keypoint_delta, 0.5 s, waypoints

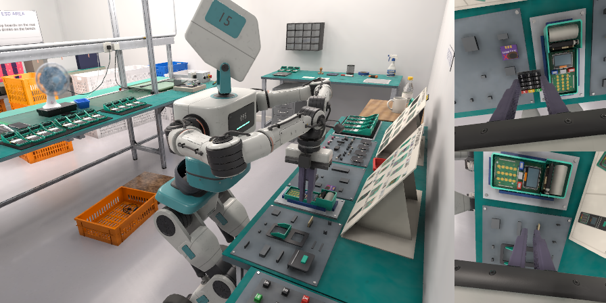R 233 522 857, 1 100 0, 86 -1 -51, 13. L 297 535 1047, 0 100 1, -51 1 -86, 44. Base. Camera 1361, -1 39 92, 100 3 0

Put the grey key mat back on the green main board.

R494509464496500501496500501 L436511448503500504497501494 B500500500
